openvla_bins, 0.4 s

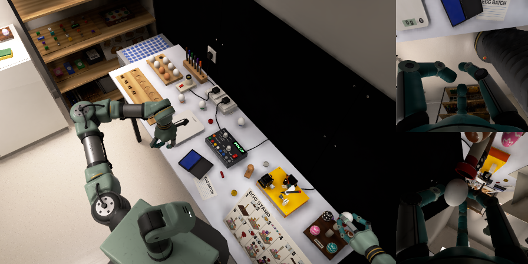R 554 331 1151, -21 -47 86, -97 19 -14, 35, tips 0 -43 147, 17 10 151, -10 8 147. L -129 59 1306, 1 58 81, 83 45 -33, 10, tips 0 0 147, 16 -10 109, -16 -10 108. Base. Camera 1362, 0 -58 -81

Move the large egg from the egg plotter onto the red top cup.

128 134 137 126 125 132 35 128 128 128 128 128 128 128 128 128 128 128 128 128 128 128 18 128 128 128 128 128 128 128 128 128 128 128 128
